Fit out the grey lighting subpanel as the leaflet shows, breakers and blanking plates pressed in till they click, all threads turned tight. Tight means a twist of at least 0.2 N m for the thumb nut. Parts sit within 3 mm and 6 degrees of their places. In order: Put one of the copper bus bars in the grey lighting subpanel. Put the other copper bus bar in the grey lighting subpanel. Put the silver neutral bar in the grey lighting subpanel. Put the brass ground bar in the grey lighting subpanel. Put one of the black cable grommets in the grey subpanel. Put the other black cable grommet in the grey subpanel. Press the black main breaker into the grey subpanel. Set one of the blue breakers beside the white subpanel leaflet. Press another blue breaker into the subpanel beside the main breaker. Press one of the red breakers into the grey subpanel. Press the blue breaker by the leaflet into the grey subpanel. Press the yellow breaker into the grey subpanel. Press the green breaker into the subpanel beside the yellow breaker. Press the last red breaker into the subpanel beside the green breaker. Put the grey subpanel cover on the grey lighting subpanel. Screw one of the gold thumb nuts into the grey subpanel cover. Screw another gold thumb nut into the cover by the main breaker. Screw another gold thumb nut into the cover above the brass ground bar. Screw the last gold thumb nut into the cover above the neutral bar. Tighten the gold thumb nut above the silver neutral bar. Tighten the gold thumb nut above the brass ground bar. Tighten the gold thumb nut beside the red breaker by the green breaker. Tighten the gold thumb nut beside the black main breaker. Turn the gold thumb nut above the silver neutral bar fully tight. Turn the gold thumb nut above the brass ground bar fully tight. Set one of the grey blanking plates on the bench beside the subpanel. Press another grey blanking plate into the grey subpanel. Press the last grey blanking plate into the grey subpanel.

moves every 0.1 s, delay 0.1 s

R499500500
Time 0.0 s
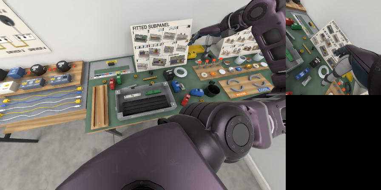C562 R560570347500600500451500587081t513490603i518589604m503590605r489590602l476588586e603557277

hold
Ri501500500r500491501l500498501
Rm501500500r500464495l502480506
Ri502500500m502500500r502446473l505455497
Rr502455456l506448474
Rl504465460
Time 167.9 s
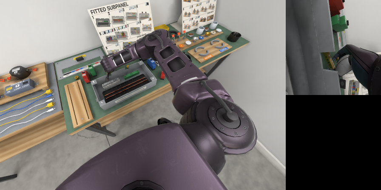C562 R444626369527587542416500554012t512522604i513557605m506536561r491534555l482533549e512556333

R498495497t502516496i502487496
R496486494t500493502i499506502m499500502r500500501l500500501
R495476492t499489503i499509503m499500502r500500502
R495470492t499488502i499509502
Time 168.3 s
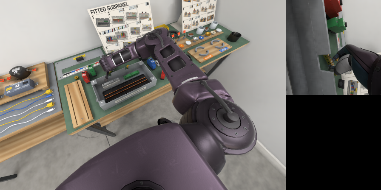C562 R443622367527587542416500554008t513525604i513555605m505536561r492534554l482533548e512554333

R497475494t500494501i500503501m500501501r500500502
R499486497t500499500m500501501r500500501l501500501
Rt500502500i500498500
R499499499m500500501
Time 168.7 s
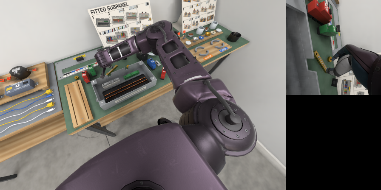C562 R442615366527587542416500554016t513520605i513559606m505537562r492534555l482533550e513550333

Re499498500
hold
hold
hold
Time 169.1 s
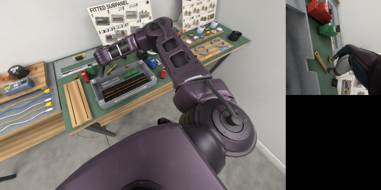C562 R442613366527587542416500554014t513521605i513558606m505536562r492534556l482533550e513548333

hold
Rt500497500i500504500m500500503
Rt500487501i500515501m499501516
Rt500478500i503520501m499519535
Rt500475499i505522500m499544539
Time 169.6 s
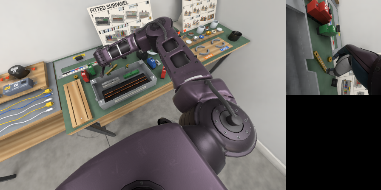C562 R442613366527587542416500554031t512511606i513571607m504537579r492534556l482533550e513548333

Rt501482498i504516498m501546527
Rt500487498i505511498m501534509
Ri503507498m501518500
Rm501509499
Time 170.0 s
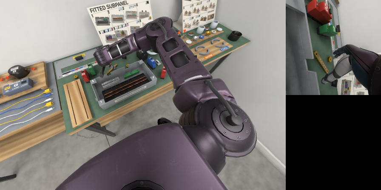C562 R442613366527587542416500554081t513491604i519588605m505584606r492534556l482533550e513548333

Rm500505500
Rt500501501i500499501m500499500
R499500499495501503500t500516501i500488501m500488500
R498501499487501508500
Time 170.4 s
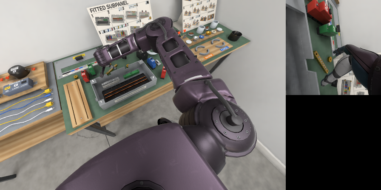C562 R442613366526588540416500554081t512492604i520586605m505586605r492534556l482533550e513548333

R498502499480502513500t500511501i500487500m500488500
R498503499476502516500i500489500m500488500
R498504499477502515500t500512499i500488500m500488500
R498503499481501513500t500501498i500488500m500488500
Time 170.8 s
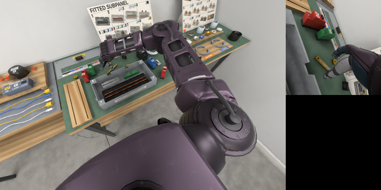C562 R441615365509599511417501556051t512506606i520569605m505570605r492534556l482533550e519551334

R498502499487501509500t500505499i500488500m500488500
Rt500508500i500495500m500495500
R500500498499500502500t500510500i500495500m500495500
R500499498t500511500i500497500m500497500
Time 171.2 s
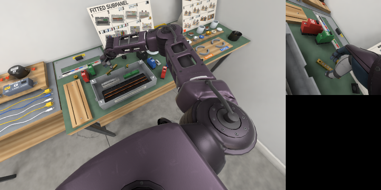C562 R440616365500600500418500557032t512515605i520560605m505560605r492534556l482533550e522553334

Rt501502499i500495499m500495499
Rt501506498i500494499m500494498r500500498l500500499
Rt500504499i500498499m500498499r500499500l500499500
Rt500510498i500497499m500497499r500500498l500500499
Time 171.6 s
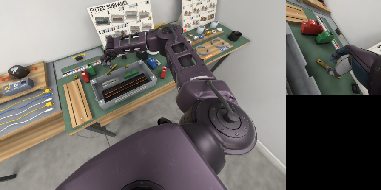C562 R440616365500600500418500557020t513522604i520554605m505554604r492534555l482533549e522553334

Rt500498501i500503501m500502501r500500501l500500501
R500502499t500502500i500499500m500499500r500501500l500501500
R500511498t500496501i500503501m500503501r500500501l500500501e496503500
R500519498
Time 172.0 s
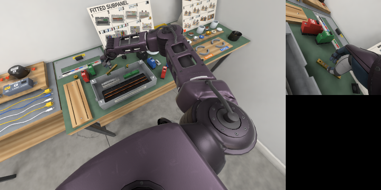C562 R440618365500600500418500557018t513524604i520554605m505554604r492534555l482533550e521554334

R499519498
R499515498
hold
R500502499
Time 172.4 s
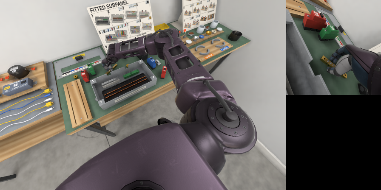C562 R440624365500600500417500557022t513522604i520556605m505556605r492534555l482533550e520557334

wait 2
Rt500501500i500499500m500499500
Rt500505500i500495500m500496500
hold
Ri500495500m500496500
Rt500503500i500495500m500495500
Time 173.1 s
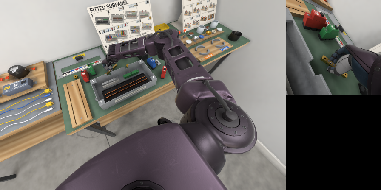C562 R440624365500600500418500557014t513526604i520552605m505553605r492534555l482533550e520557334

Rt500503500i500495500
Rt500503500i500494500m500495500
Rt499500500i500498500m500499500
Rt500505499i499497499m500498499r500500499l501500499
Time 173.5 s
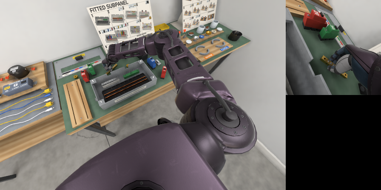C562 R440624365500600500418500557010t513527605i520548606m505549606r492534555l482533550e520557334

Rt501510497i499496498m500497498r500500497l501500498
Rt501512496
Rt501512496i499494498m500495498l501500498
Rr500500498l500500498
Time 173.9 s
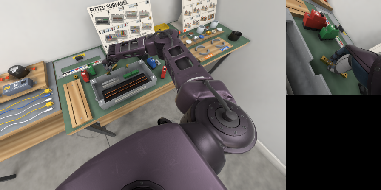C562 R440624365500600500418500557008t513528604i520548606m506549605r492534553l482533548e520557334

R500493499i499493498r500500498
R500484499m499495498r500500498l500500498
R500470499
R500459498r500500498l501501498
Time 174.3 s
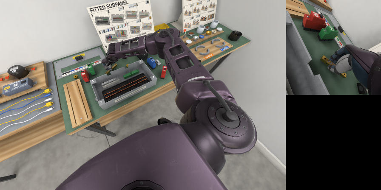C562 R440620365500600500418500557008t513528604i520548606m506549605r492534551l482533546e522554334

R510456495500504500500e515472503
R525460491500510499500e527474502
R540473486500515499500t502510497r500501498l500500499e539481500
R549489483500519500500e543493498
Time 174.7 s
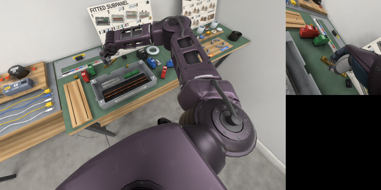C562 R447605363500600500423500563008t512528604i520548606m505549605r492534549l483534544e532545335

R554502482500521500500e546498495
R554505482500521500500
R545511484499518499500
R532518488499513499500
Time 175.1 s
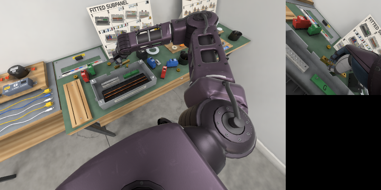C562 R468604356499600501443499582008t513528604i521548606m505549605r492534548l482534544e549545332

R517521493499507499500
R506518497
R501511498
R500505498
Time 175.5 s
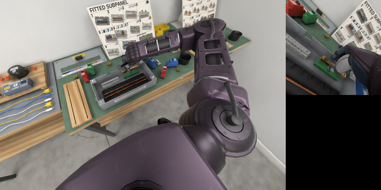C562 R474611354500600500451500587008t513528604i521548606m505549605r492534548l482534544e551548332

hold
R500500499
hold
hold
hold
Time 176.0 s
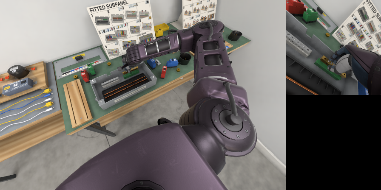C562 R474612354500600500451500587008t513528604i521548606m505549605r492534548l482534544e551549332

R499500499503502499500
R499501499506503498500
R499502498507504497500
R499502498506503497500
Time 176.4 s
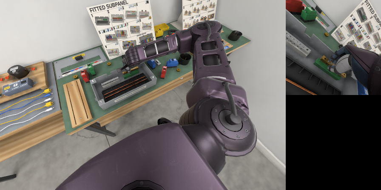C562 R474613354502600505454496588008t513528604i521548606m505549605r492534548l482534544e549550332

R499504499504502498500
R499506499
hold
hold
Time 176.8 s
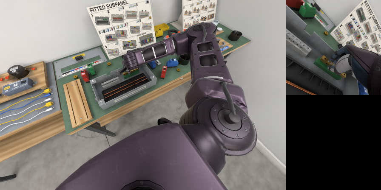C562 R474615354504600509455494589008t513528604i521548606m505549605r492534548l482534544e547551332

R500499499
hold
hold
R499503499
R499506499
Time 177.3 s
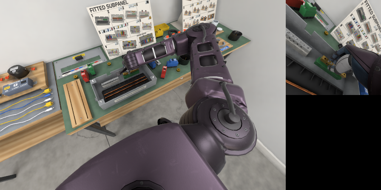C562 R474616354504600509455494589008t513528604i521548606m505549605r492534548l482534544e547551333

R499506499
R500504499
hold
Rt503511497r499501499l500501499
